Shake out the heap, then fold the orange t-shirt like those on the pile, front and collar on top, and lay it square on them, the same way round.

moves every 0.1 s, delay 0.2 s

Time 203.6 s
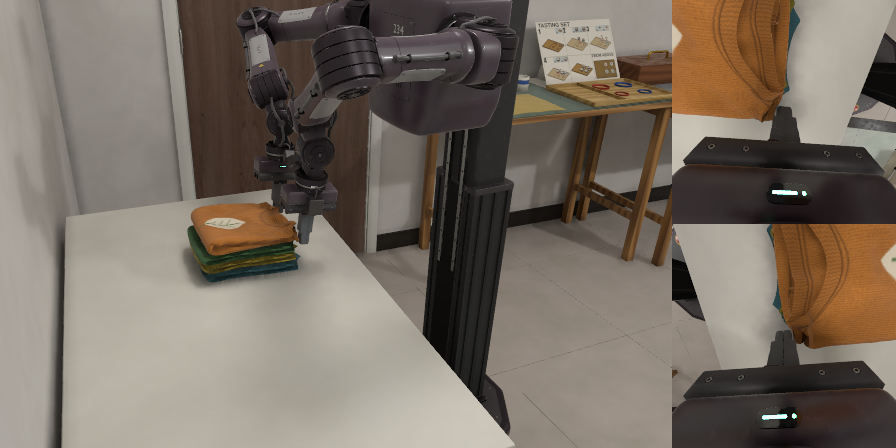C526 R471655581494599488409490461000e455561656 L488655544487599504592511539000e509546481

R510494506 L511494502500500500507
R509490508500501500518 L512490501500500500518
R507480511 L513480498
R505469514500500500533 L515469495500500500523e510478491
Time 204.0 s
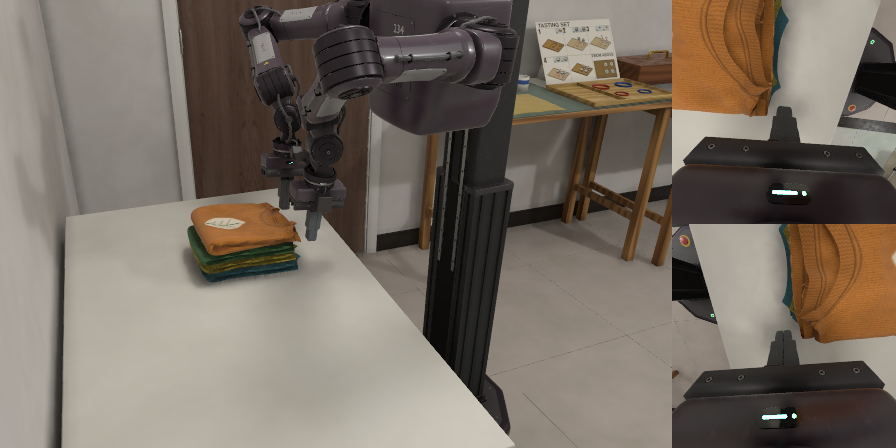C526 R475652584494599487408490461000e457560659 L493652545487599504592511539010e510545480

R503463516 L515463491e515473487
R500463517501500500535 L513463489500500500534e519474485
R498471513 L509472490
R497481507e508502513 L506481491501500499500
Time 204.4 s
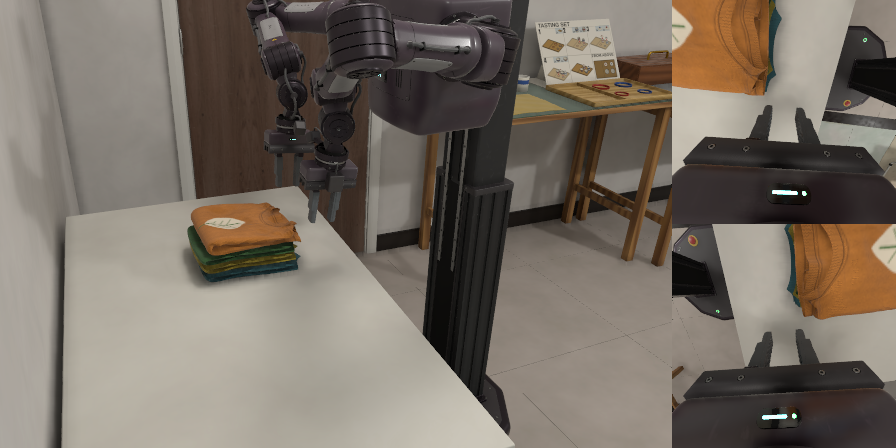C526 R475637591494599487408490462047e462553669 L498637542486599504592511539047e516534475

R495485506500500499500e510514510 L504485491
R494485507501500498521e508509509 L504484491500500499522
R493481511502500498500e507492509 L506480489500500498500
R491475513502500498525 L508475485501500497526
